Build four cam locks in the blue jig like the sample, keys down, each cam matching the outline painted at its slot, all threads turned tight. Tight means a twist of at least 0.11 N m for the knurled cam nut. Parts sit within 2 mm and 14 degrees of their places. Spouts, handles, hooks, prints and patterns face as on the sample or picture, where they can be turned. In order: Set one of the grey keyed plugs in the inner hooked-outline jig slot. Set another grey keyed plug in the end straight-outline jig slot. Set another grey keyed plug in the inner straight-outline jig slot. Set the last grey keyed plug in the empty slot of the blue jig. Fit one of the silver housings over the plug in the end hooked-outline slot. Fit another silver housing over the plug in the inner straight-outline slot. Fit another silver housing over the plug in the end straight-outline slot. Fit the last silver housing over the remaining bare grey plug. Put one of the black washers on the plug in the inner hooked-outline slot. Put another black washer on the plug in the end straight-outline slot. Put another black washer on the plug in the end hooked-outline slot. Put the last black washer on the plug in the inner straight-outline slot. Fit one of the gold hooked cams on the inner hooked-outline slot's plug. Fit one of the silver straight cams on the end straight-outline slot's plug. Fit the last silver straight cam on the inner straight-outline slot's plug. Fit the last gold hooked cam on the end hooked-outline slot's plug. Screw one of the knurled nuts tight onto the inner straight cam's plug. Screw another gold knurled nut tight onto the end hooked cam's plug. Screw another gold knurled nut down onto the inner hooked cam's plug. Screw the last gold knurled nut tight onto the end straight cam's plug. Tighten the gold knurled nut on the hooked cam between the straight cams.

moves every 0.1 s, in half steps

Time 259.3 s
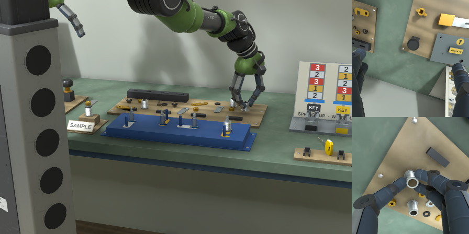C521 R554626620494600497409494459010t500487645i512515646m488512646e492537550 L412582654514599498402514510126t500575645i512426647m488426647e383530576

R425456428500490500500
R411454417502488501500t500506498i500495498
R404452407502488501500t500507498i500494498m500494498
R402452406499488502500t500508497i500494497m500493498
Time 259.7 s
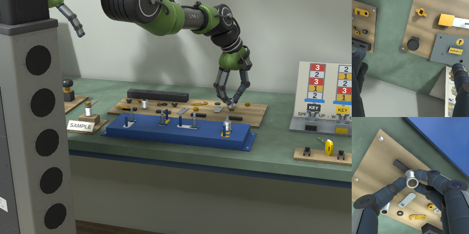C521 R540618606494600497412494453009t500487645i512514646m488512646e481538535 L412582654514599498402515510126t500575645i512426647m488426647e382530576

R400452404499488502500
R401454407499488502500
R402454406499488502500i500494498
R405460408499488502500
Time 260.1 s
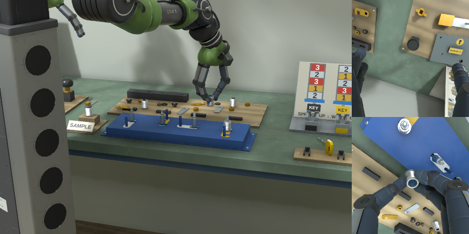C521 R527612594494600497414493449009t500487645i512514646m488512647e469534516 L412582654514599498402515510126t500575645i512426647m488426647e383530576

R423482424499490502500
R443504445
R468514469
hold
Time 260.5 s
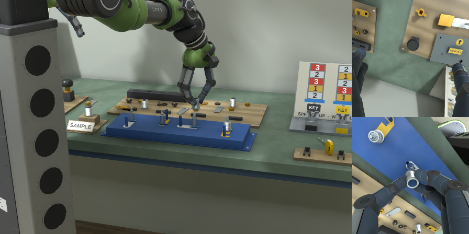C521 R516611583494600496417493445009t500487645i512514646m488512647e464529505 L412582654515599499402515510126t500575645i512426647m488426647e383530576

R493506496
hold
hold
hold
R500506500
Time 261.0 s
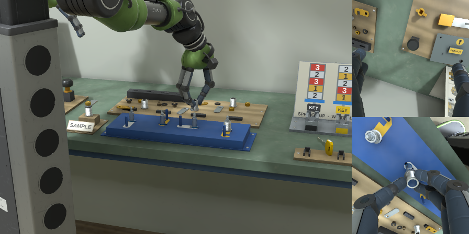C521 R515611583493600496417492445009t500487645i512514646m488512647e464529504 L412582654514599499402515510126t500575645i512426647m488426647e383530576

R501512503499498502500
R501522503
R501528503
R499530502
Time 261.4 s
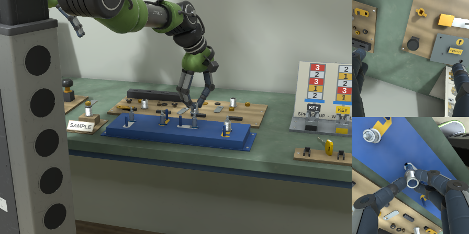C521 R516614583493600495417492444009t500487645i512514646m488512647e465530505 L412582654514599499402515510126t500575645i512426647m488426647e383530576

R499524502
R500520500
R500518500
R500520500
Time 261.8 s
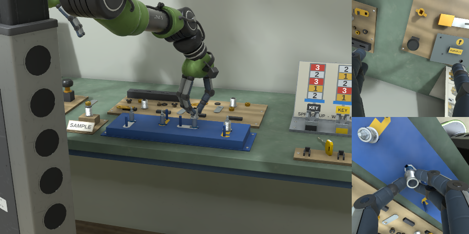C521 R516618584493600495417491444009t500487645i512514646m488512647e465530506 L412582654514599499402515510126t500575645i512426647m488426647e383530576

R500524500
R500526500
R498528499
R500524500
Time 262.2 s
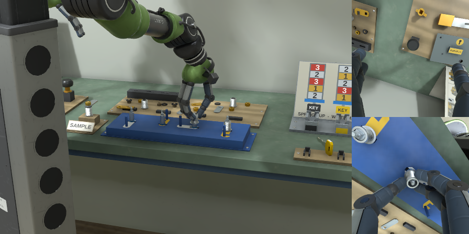C521 R516621584493600495417491444009t500487645i512514646m488512647e466531507 L412582654514599499402515510126t500575645i512426647m488426647e383530576

R500520500
R500512500
hold
hold
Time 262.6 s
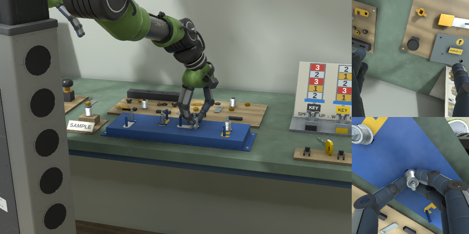C521 R516624584493600495417491444009t500487645i512514646m488512647e466531508 L412582654514599499402515510126t500575645i512426647m488426647e383530576

R500502500
hold
Rt500506498m500493497
Rt500505499i500495499m500495498
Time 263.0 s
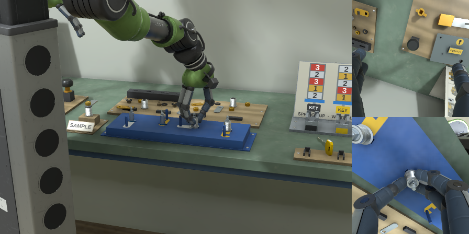C521 R516624584493600495417491444009t500487645i512515646m488511646e466531508 L412582654515599499402515510126t500575645i512426647m488426647e383530576

Rt500502499i500498499m500498499
Rt500499500i500501500m500501500
Rt500498500i500502500m500502500
Rt500497500i500503500m500503500
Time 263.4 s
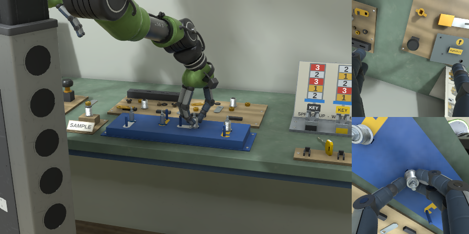C521 R516624584493600495417491444012t500486645i512516646m488513647e466531508 L412582654514599499402515510126t500575645i512426647m488426647e383530576

Rt500496500i500504500m500504500
Ri500504500m500504500
Rt500497500i500502500m500505500
Rt500498500i500500501
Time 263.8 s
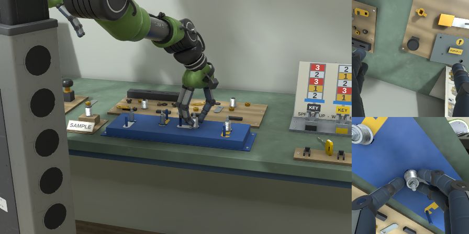C521 R516625584493600495417491444020t500482645i512520646m488517647e466531508 L412582654514599499402515510126t500575645i512426647m488426647e383530576

Rt500498500i500499500
hold
hold
R498480499t500496500i500503500m500503500
R496460502
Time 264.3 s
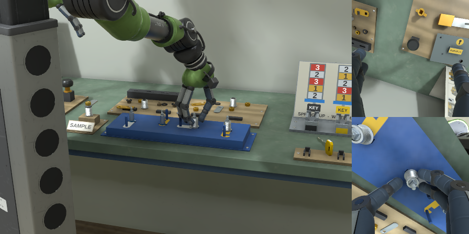C521 R516623584493600495417491444025t500478645i512520646m488521647e466531508 L412582654514599499402515510126t500575645i512426647m488426647e383530576

R487440516500504500500
R474436535500506500500
R453452563500510500500i500501500
R437476588501514498500
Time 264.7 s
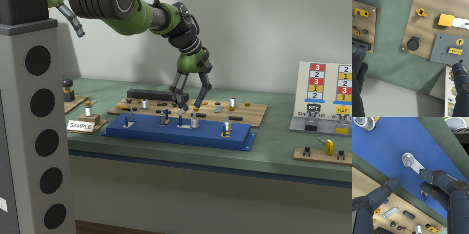C521 R511615589493600496416492447029t500476645i512522646m488522647e470531506 L412582654515599499402515510126t500575645i512426647m488426647e383530576

R424494606501516498500
R419504614501516498500
R417508617501516498500
R414508618500518500500
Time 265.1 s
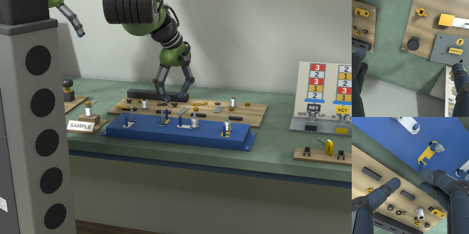C521 R499615607494600497411493454029t500476645i512523647m488522647e482535515 L412582654514599499402514510126t500575645i512426647m488426647e383530576

R414508618500518500500
R414508618502518501500
R415510616503516499500
R419512610501516498500
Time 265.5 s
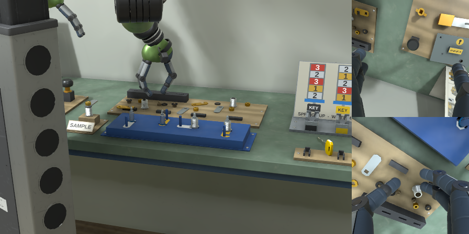C521 R486617625494600498407494463029t500476645i512523647m488522647e484538534 L412582654514599499402515510126t500575645i512426647m488426647e382530576

R435524586501512498500
R454534561500510500500
R473530533
hold
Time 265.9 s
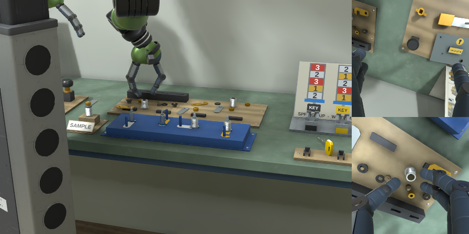C521 R479622635494600498406494468029t500476645i512523647m488522647e482537549 L412582654514599498402515510126t500575645i512426647m488426647e382530576

hold
hold
hold
hold
R502506501
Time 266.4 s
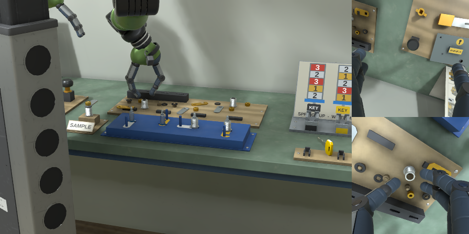C521 R479622635494600498405494468029t500476645i512523647m488522647e481537550 L412582654514599498402515510126t500575645i512426647m488426647e383530576

R501512503
R501524503
R500532500
R501532498
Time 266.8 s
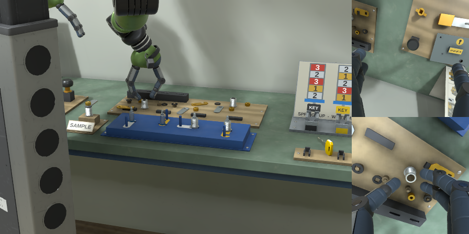C521 R479625636494600498405494468029t500476645i512523647m488522647e481537552 L412582654514599498402515510126t500575645i512426647m488426647e383530576

R501528498
hold
hold
R499504497
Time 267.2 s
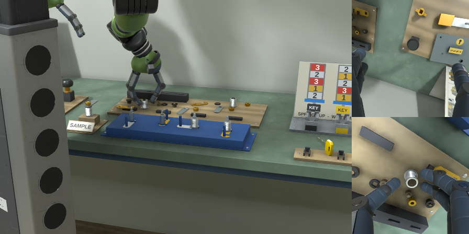C521 R479628636494600498406494468029t500476645i512523647m488522647e481537554 L412582654514599498402515510126t500575645i512426647m488426647e383530576

Rt500504500i500496500m500496500
Ri500495500m500495500
Rt500504500m500495500
Rt500504500i500495500m500495500
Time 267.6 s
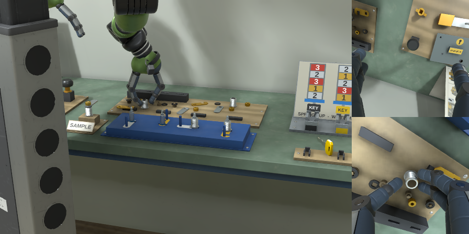C521 R479629636494600498406494468021t500480645i512519647m488518647e481537554 L412582654514599498402515510126t500575645i512426647m488426647e383530576

Rt500504500i500495500m500495500
Rt500504500i500495500m500495500
Rt500504500i500495500m500495500
Rt500504500i500495500m500495500
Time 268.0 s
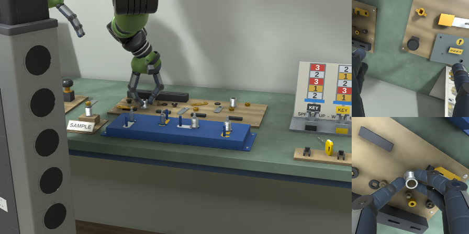C521 R479629636494600498405494468013t500484645i512514647m488513647e481537554 L412582654514599498402515510126t500575645i512426647m488426647e383530576

Rt500499500i500499500m500498500
Rt500503499i500498499m500498499
Rt500506498i500496498m500496498
Rt500509496i500494497m500494497
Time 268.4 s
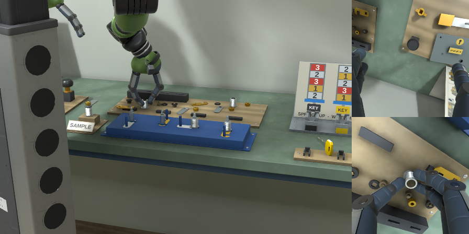C521 R479629636494600498405494468011t500484645i512513647m488512647e481537554 L412582654514599498402515510126t500575645i512426647m488426647e383530576

hold
Rt500508497i500493498m500494498
hold
hold
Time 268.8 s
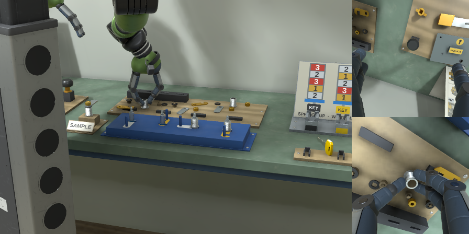C521 R479629636494600498405494468009t500486645i512512647m488512646e481537554 L412582654514599498402515510126t500575645i512426647m488426647e383530576

R499482494
R498464489
R493452467
R490446443
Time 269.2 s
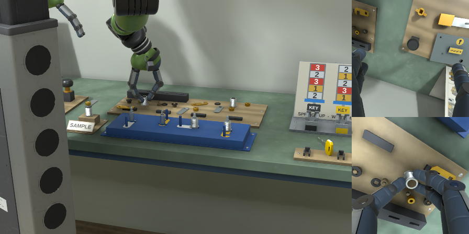C521 R478625634494600498405494468009t500486645i512512647m488511647e481537551 L412582654514599498402515510126t500575645i512426647m488426647e383530576

R487446412
R484446391499500502500
R482448375
R480448371
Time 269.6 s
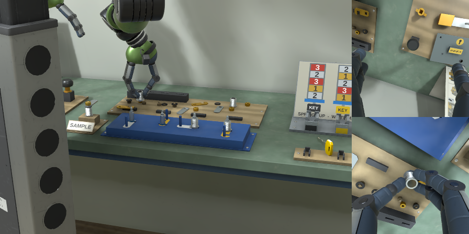C521 R476617620494600498405493468009t500486645i512512647m488511647e485538535 L412582654515599498402515510126t500575645i512426647m488426647e383530576

R481450370499500502500
R481454377499500504500
R486478399
R490502426
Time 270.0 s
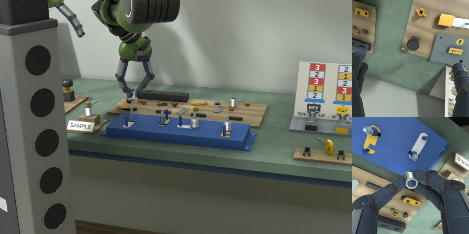C521 R473610601492600498406492468009t500486645i512512647m488511647e492535518 L412582654515599498402515510126t500575645i512426647m488426647e383530576

R495512458
hold
hold
R499502497
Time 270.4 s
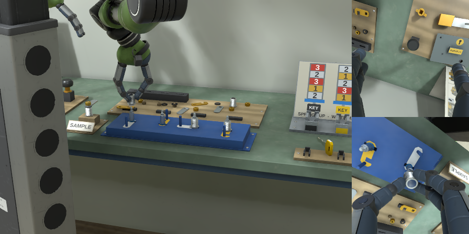C521 R473611596492600498406492468009t500486645i512512647m488511647e495534514 L412582654514599499402515510126t500575645i512426647m488426647e383530576

hold
hold
hold
R499506502
R498512503498500499500
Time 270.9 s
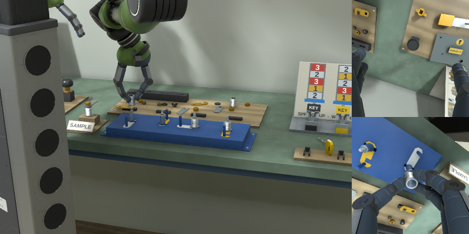C521 R473612595492600498406491468009t500486645i512512647m488511647e495534514 L412582654514599499402515510126t500575645i512426647m488426647e383530576

R498522503
R497528501
R498528499
R498524499
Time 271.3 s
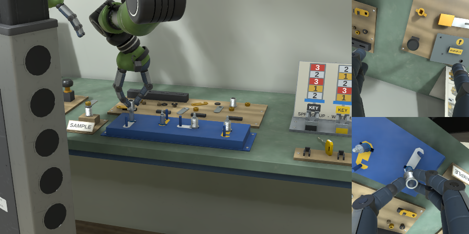C521 R472616596492600497406492468009t500486645i512512647m488511647e494535516 L412582654514599498402515510126t500575645i512426647m488426647e383530576

R500518500
R500516500i500492497
R500520500
R501526498
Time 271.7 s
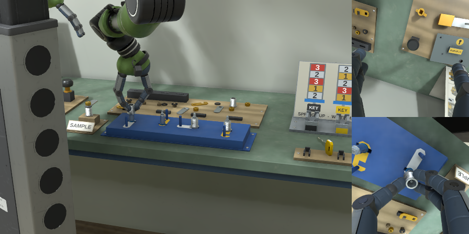C521 R472619596492600497406492468009t500486645i512512647m488511647e493535517 L412582654514599499402515510126t500575645i512426647m488426647e383530576

R500528500
R501528498
R500524500
R499520497
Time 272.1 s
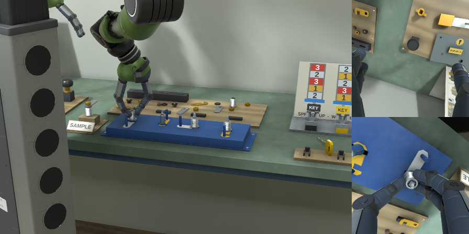C521 R472623596492600497406492468009t500486645i512512647m488511647e493535518 L412582654514599498402515510126t500575645i512426647m488426647e383530576

hold
hold
R500502500
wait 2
Rt500505498i500494497m500495498
Rt500502499i500498499m500498499
Rt500499500i500501500m500501500
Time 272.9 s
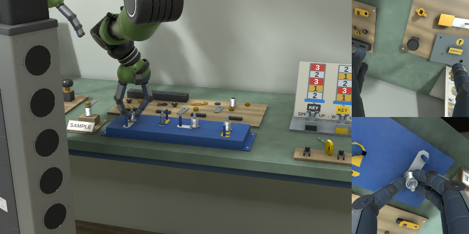C521 R472624596492600497406492468010t500485645i512512646m488512646e493535519 L412582654515599499402515510126t500575645i512426647m488426647e383530576

Rt500498500i500502500m500502500
Rt500497500i500503500m500504500
Rt500496500i500504500m500505500
Rt500495500i500506500m500507500
Rt500498500m500505500
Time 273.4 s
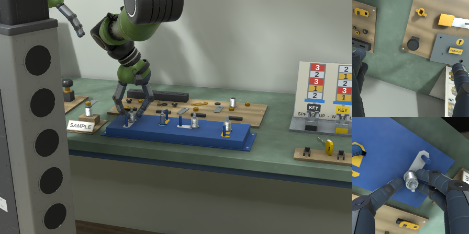C521 R472625596492600497406492468019t500481645i512517646m488517647e493535519 L412582654514599498402515510126t500575645i512426647m488426647e383530576

Ri500503500
Rm500501500
Rt500500501
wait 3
R498480499t500497500i500503500m500503500
R502460501
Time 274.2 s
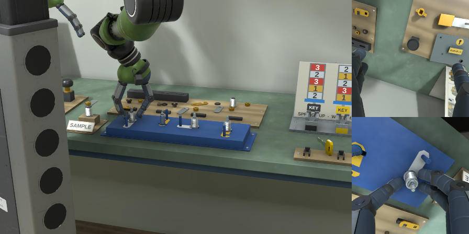C521 R472624596492600497406492468024t500479646i512520647m488520647e493535519 L412582654514599498402515510126t500575645i512426647m488426647e383530576

R514436507
R535428516
R566444535501500498500
R594468551
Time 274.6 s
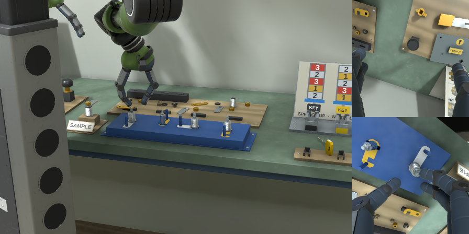C521 R476614598492600497406491468029t500477646i512522647m488522647e492535515 L412582654515599498402515510126t500575645i512426647m488426647e383530576

R612490563
R623502568
R627508568
R629510570
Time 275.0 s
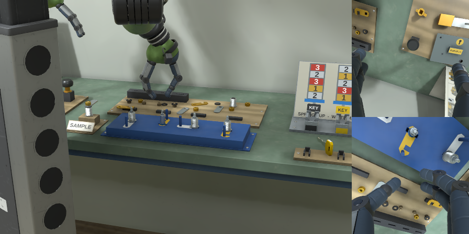C521 R494614608492600497406491468029t500477646i512522647m488522647e484536520 L412582654515599499402515510126t500575645i512426647m488426647e383530576

R627510568
R627510568502500497500
R627510568
R627510568
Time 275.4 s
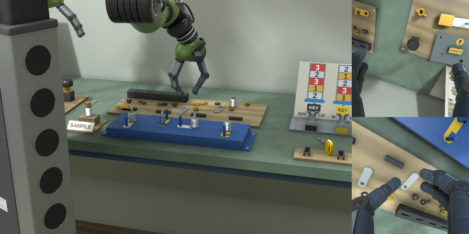C521 R511615617492600498406492468029t500477646i512522647m488523647e482538533 L412582654515599499402515510126t500575645i512426647m488426647e383530576

R627510568
R627508568
R627508568
R621512567501500496500
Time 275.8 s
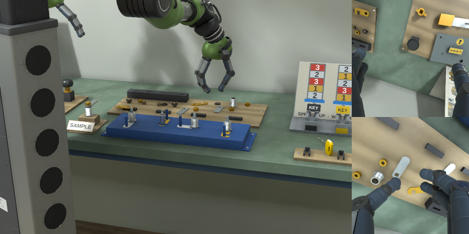C521 R533617630493600498406492468029t500477646i512522647m488523647e488537548 L412582654514599498402515510126t500575645i512426647m488426647e383530576

R597524553
R568534536
R537530517501500498500
hold
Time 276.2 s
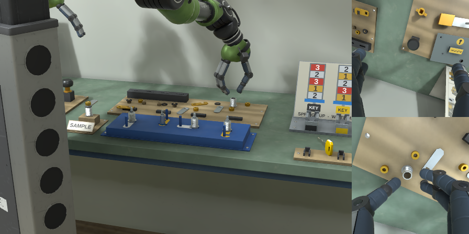C521 R546621637494600498406493468029t500477646i512522647m488523647e495535560 L412582654514599498402515510126t500575645i512426647m488426647e382530576

hold
hold
hold
hold
